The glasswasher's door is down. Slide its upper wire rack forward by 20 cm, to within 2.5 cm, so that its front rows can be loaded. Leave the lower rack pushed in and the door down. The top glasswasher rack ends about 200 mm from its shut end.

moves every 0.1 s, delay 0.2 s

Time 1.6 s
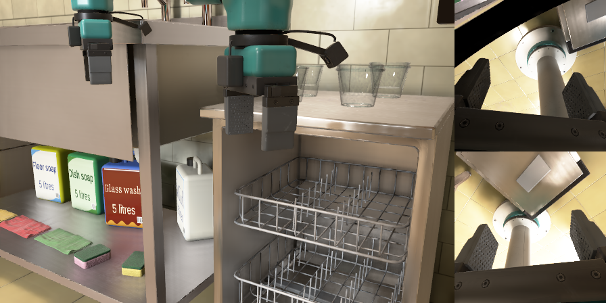C513 R511526375500600500539500408094 L437514452499600500540500408094

hold
R500502504501501500500
R500506509503502500495
R500513520507505500500
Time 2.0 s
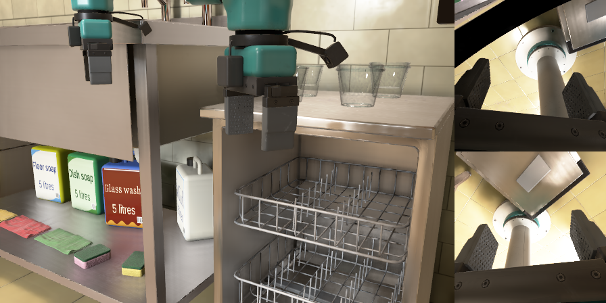C513 R511527376500600501538501408094 L437514452499600500540500408094

R501520532510509501496
R502524539512511501500
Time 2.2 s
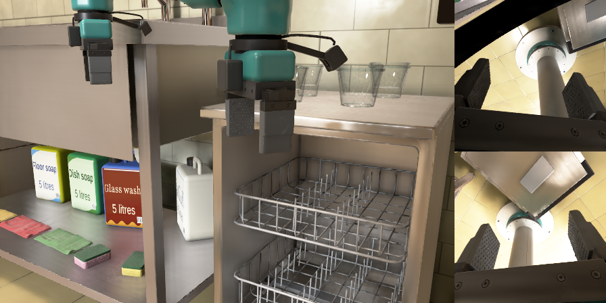C513 R511529380500600505535505407089 L437514452499600500540500408094

R502524540513511500496
R502523539513511500500
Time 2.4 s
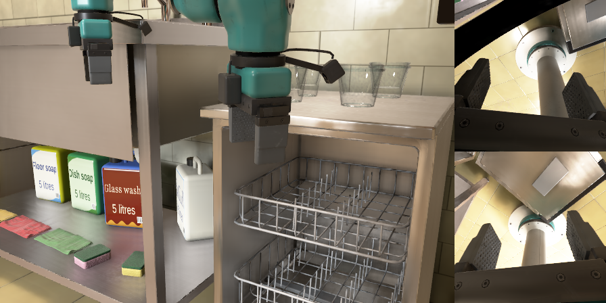C513 R511534388500599514527514405085 L437514452499600500540500408094

R503524540514511500496
R504523538513511499500
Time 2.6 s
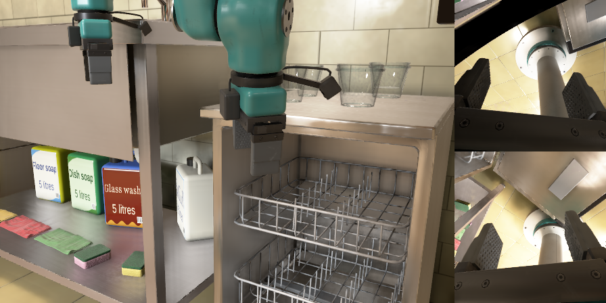C513 R512540397501597524519523405081 L437514452499600500540500408094

R505523537513512499496
R505521536513512499500
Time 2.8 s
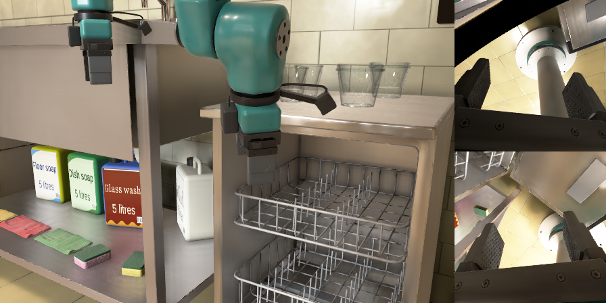C513 R513545405504594533512532406077 L437514452499600500540500408094

R505521536512512500496
R505522535512512500500
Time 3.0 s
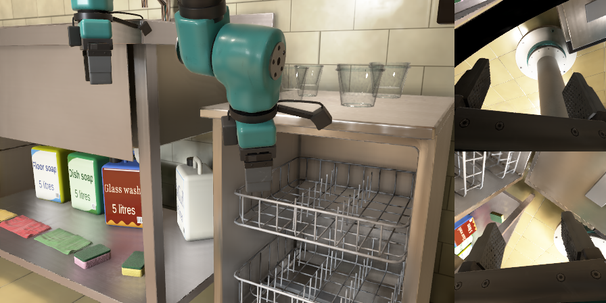C513 R514549413508591541503541409073 L437514452499600500540500408094

R506522534513512499497
R506521533512513498500
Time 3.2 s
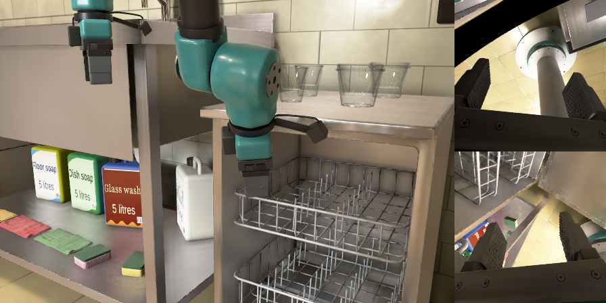C513 R515554421512587548495548413069 L437514452499600500540500408094

R506521532512513498496
R506523532512512499500
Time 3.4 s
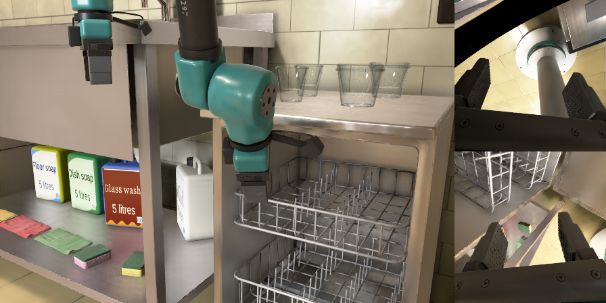C513 R516559428518582554488556418066 L437514452499600500540500408094

R507522530512512499500
R507523532512513498500
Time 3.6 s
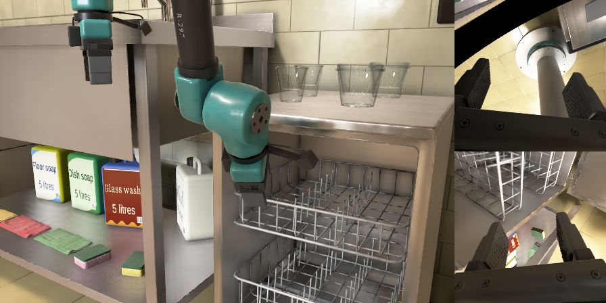C513 R518563435524577559481563425062 L437514452499600500540500408094

R508524532512513498500
R509524532511511498500
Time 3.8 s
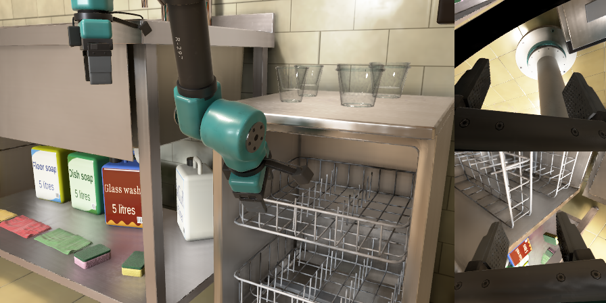C513 R519568442530571563475570433062 L437514452499600500540500408094

R510521531509509499500
R509516525506506499500
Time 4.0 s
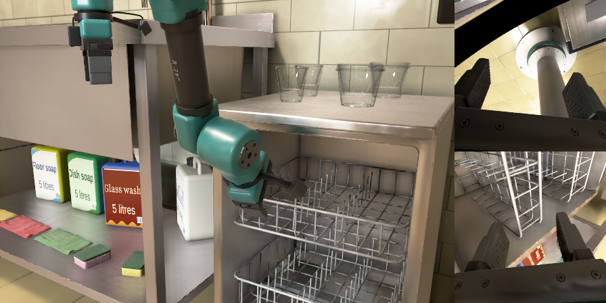C513 R521574448537566566470575442062 L437514452499600500540500408094

R507509516
R504505509
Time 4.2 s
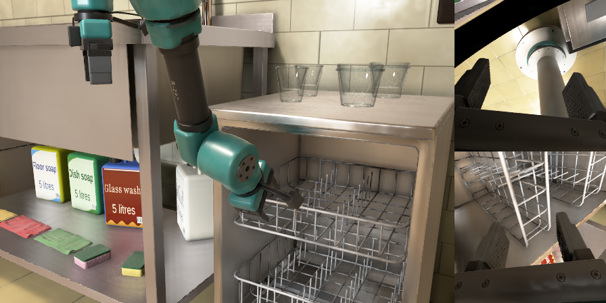C513 R523577454540562567468578447062 L437514452499600500540500408094

R502501503
hold
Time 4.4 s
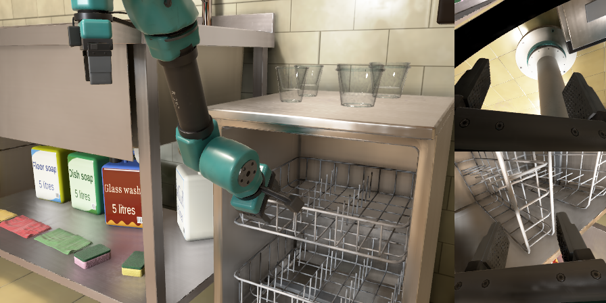C513 R524578457541562567468579447062 L437514452499600500540500408094

hold
R501501501
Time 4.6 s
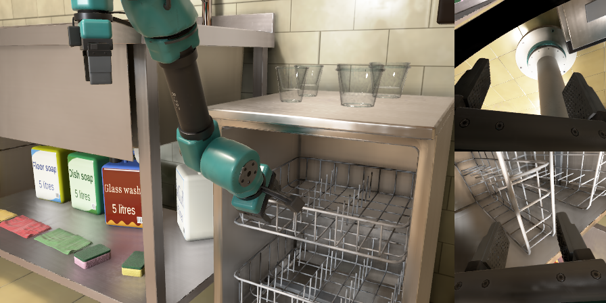C513 R524579457541562567468579447062 L437514452499600500540500408094

R505505506500501500500
R509511512
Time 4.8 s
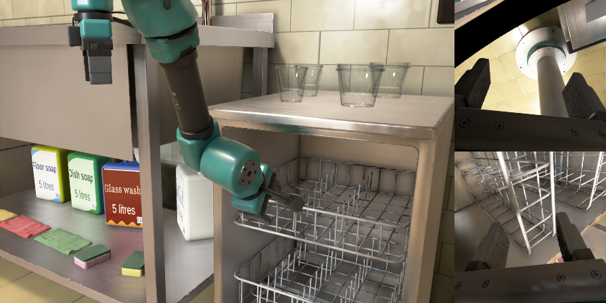C513 R525579457541562567468579447062 L437514452499600500540500408094

R512514516
R512516517
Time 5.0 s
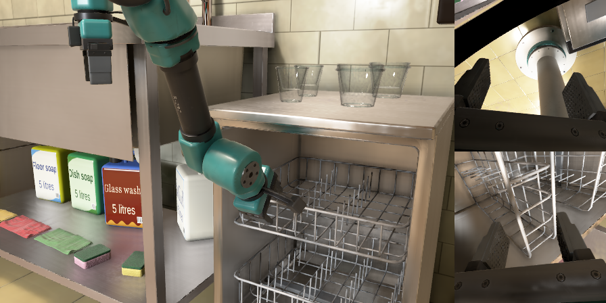C513 R527581459541562567467579447062 L437514452499600500540500408094

R510513514
R507509510
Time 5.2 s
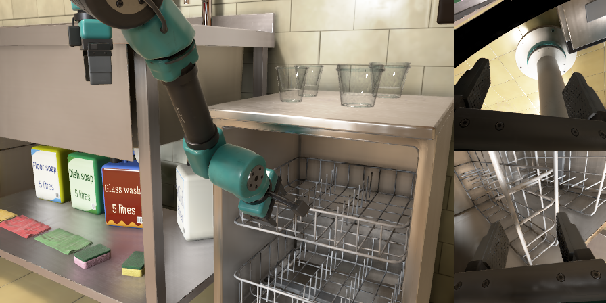C513 R529583462541562567467579447062 L437514452499600500540500408094

R505505506
R502504504500500500469
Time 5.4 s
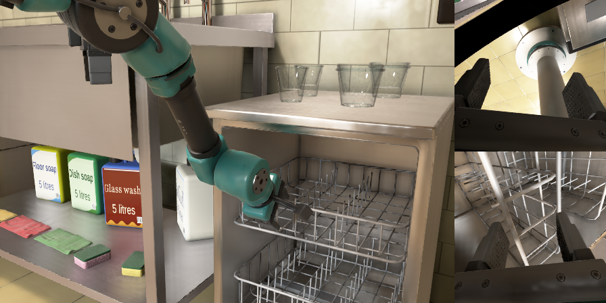C513 R531586465541562567467579447062 L437514452499600500540500408094

hold
R500502501
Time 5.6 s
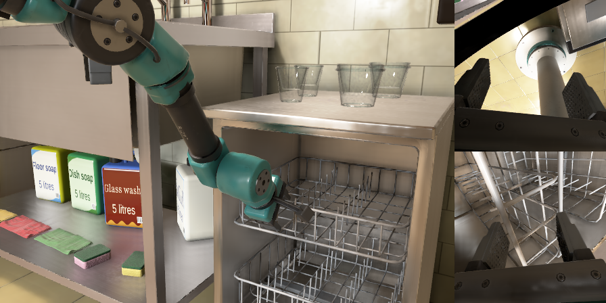C513 R531587466541562567467578447060 L437514452499600500540500408094

hold
R500500499
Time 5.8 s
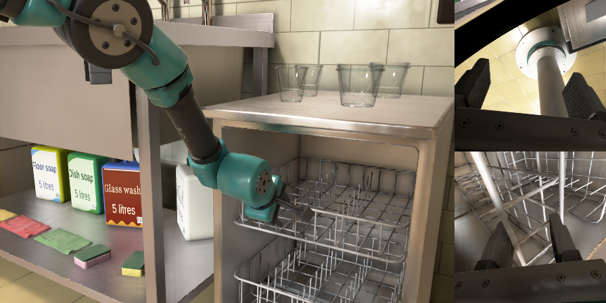C513 R532587466541562567467579447038 L437514452499600500540500408094

R498501498
R497501496
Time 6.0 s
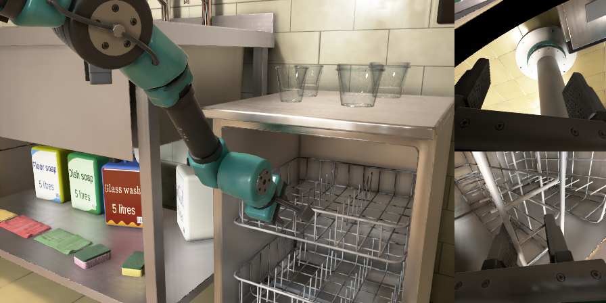C513 R532587466541563566467578447035 L437514452499600500540500408094

R495501491
R492501486
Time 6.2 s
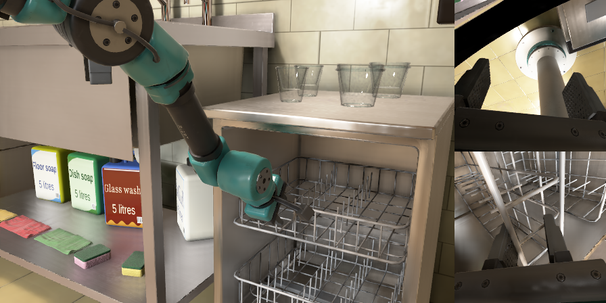C513 R531587465541564566466577446035 L437514452499600500540500408094

R487500479
R482500471
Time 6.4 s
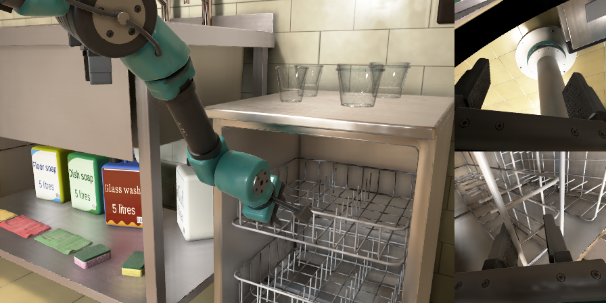C513 R529587462541564566466577446035 L437514452499600500540500408094

R478500464
R476500460
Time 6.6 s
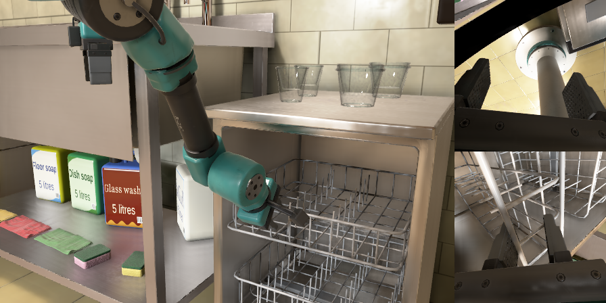C513 R525587456541563566466577446034 L437514452499600500540500408094

R475501458
R475501458
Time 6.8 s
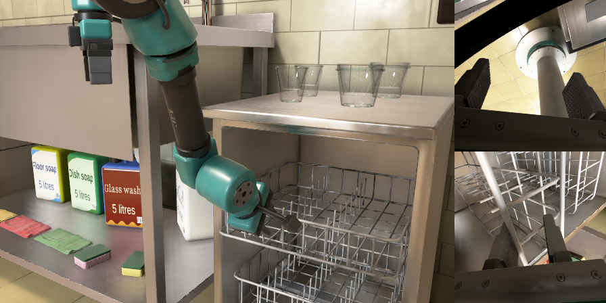C513 R521587450541563566467578446034 L437514452499600500540500408094

R477502460
R478502461
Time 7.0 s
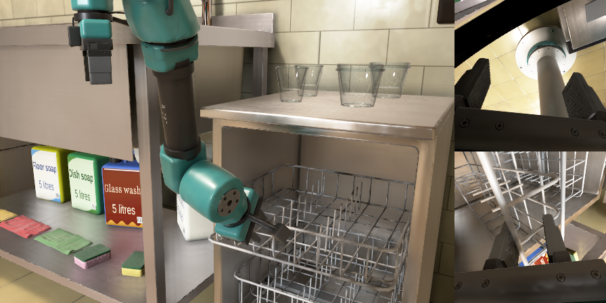C513 R514587439541563566467578447033 L437514452499600500540500408094

R483502469
R489503478
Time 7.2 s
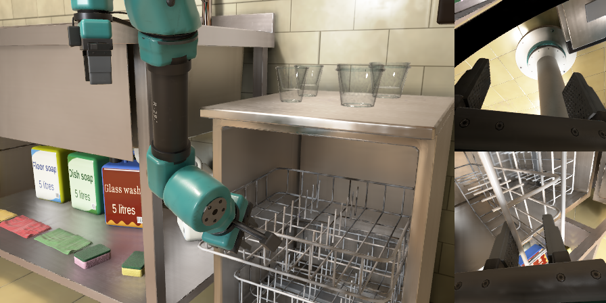C513 R509586430541562566467578447032 L437514452499600500540500408094

R495503488
R498503494
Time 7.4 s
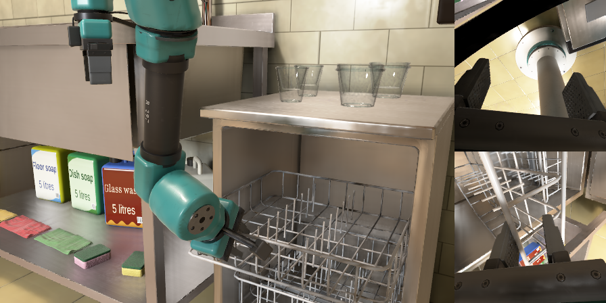C513 R506586425541562567467578447032 L437514452499600500540500408094

hold
R501503498
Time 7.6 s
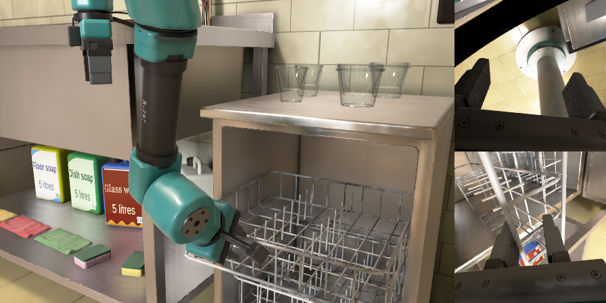C513 R505586424541562567467578447032 L437514452499600500540500408094

hold
hold
R501502499500500500530
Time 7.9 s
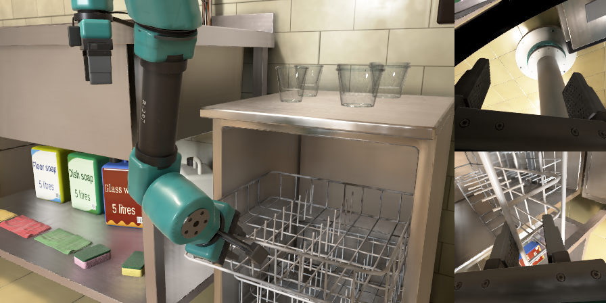C513 R505586424541562567467578447032 L437514452499600500540500408094

R501502498
R500500497
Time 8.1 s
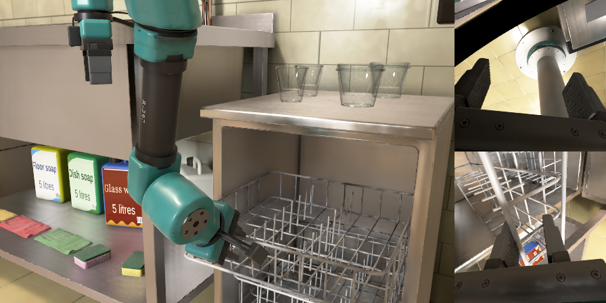C513 R505586424541562567467578447034 L437514452499600500540500408094

R498496496501499499540
R495491491501499499540
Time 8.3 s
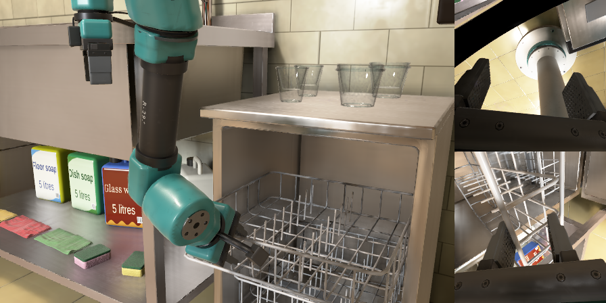C513 R505587423541562567467578447052 L437514452499600500540500408094

R491486484500500500533
R487480479
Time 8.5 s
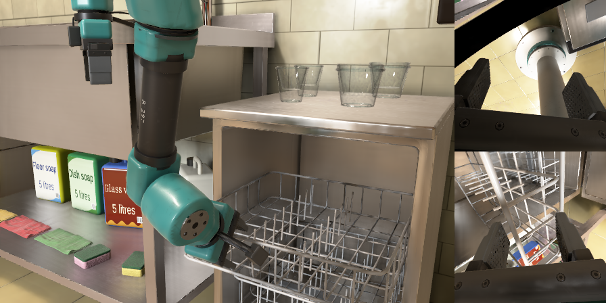C513 R504585421541561567468579448070 L437514452499600500540500408094

R485477476
R486479477
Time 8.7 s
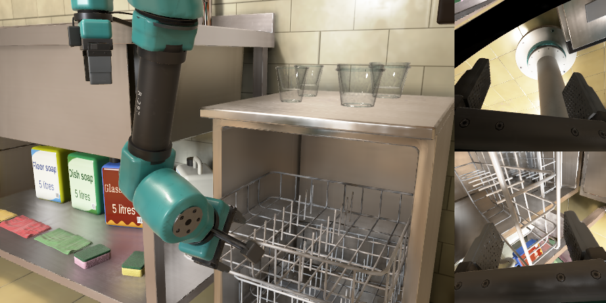C513 R501581417541562567468579448088 L437514452499600500540500408094

R489484481
R493491489
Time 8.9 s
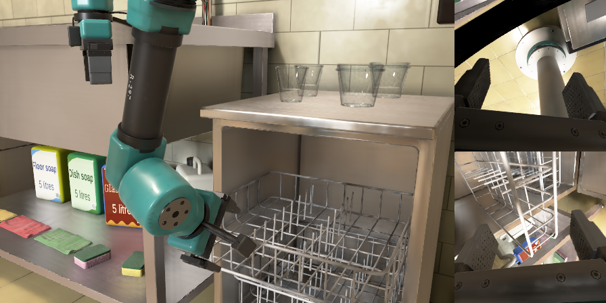C513 R498576412541562567468579448094 L437514452499600500540500408094

R498497497
hold
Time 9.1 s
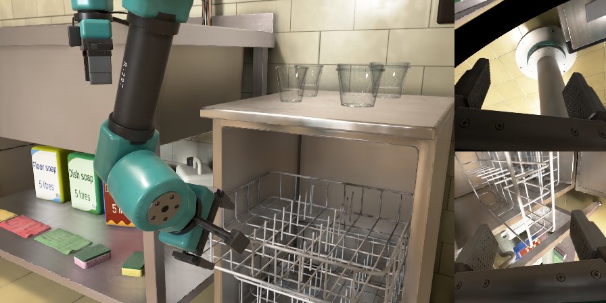C513 R496574409541562567468579448094 L437514452499600500540500408094

hold
hold
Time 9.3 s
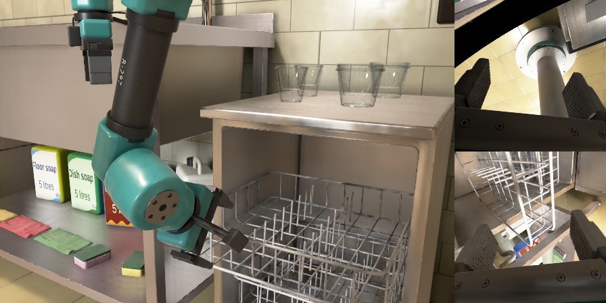C513 R496573409541562567468579448094 L437514452499600500540500408094

hold
hold
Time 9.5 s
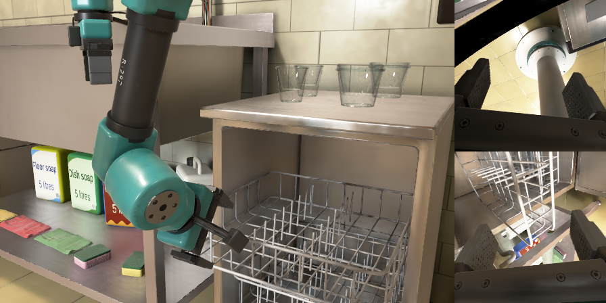C513 R496573409541562567468579448094 L437514452499600500540500408094

hold
hold
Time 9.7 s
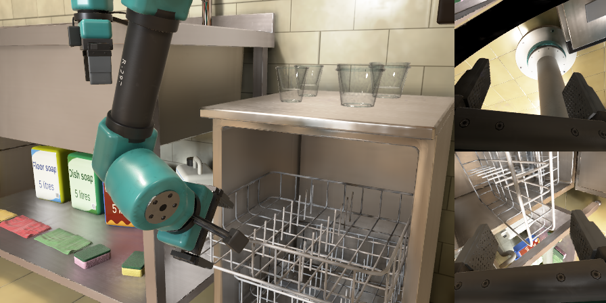C513 R496573409541562567468579448094 L437514452499600500540500408094

hold
hold
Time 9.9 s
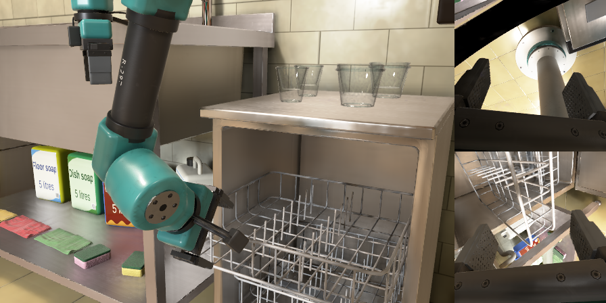C513 R496573409541562567468579448094 L437514452499600500540500408094

done
